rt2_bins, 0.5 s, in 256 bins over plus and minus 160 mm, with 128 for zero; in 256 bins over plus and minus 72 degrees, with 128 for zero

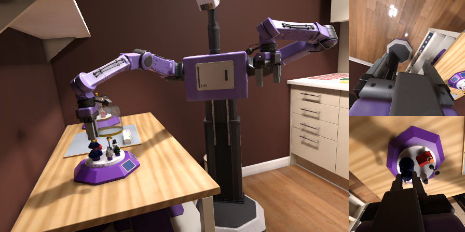R 641 -443 169, 0 0 -100, -96 -29 0, 29. L 361 250 303, 0 0 -100, 71 -71 0, 94. Base. Camera 1468 160 459, -93 -28 -24, -26 96 -10

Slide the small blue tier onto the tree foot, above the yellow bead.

0 128 128 128 128 128 128 136 128 128 128 128 128 128 0 128 128 128
